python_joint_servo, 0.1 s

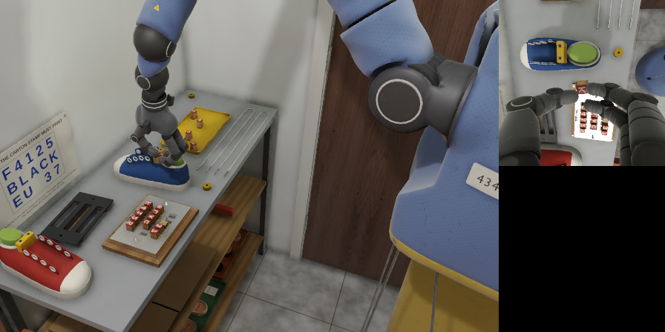R joints 2 139 -63 126 -27 10 0, 229 -802 968, -8 -13 -99, -25 96 -11, 9, tips 0 -17 159, 15 16 160, -15 14 159. Torso joints 688. Base. Camera 856 -39 1670, -64 -47 -60, -61 80 2
arm.servo_j([0.043, 2.422, -1.098, 2.193, -0.476, 0.172, -0.005])
arm.gripper.move(0.009)
arm.move_thumb(0.000, -0.017, 0.159)
arm.move_index(0.015, 0.016, 0.160)
arm.move_middle(-0.015, 0.014, 0.159)
torso.move(0.688)
base.move(0.000, 0.000, 0.000)

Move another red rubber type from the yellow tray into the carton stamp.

arm.servo_j([0.011, 2.382, -0.921, 2.205, -0.595, 0.160, 0.141])
arm.gripper.move(0.006)
arm.move_thumb(0.000, -0.015, 0.158)
arm.move_index(0.015, 0.013, 0.159)
arm.move_middle(-0.015, 0.013, 0.159)
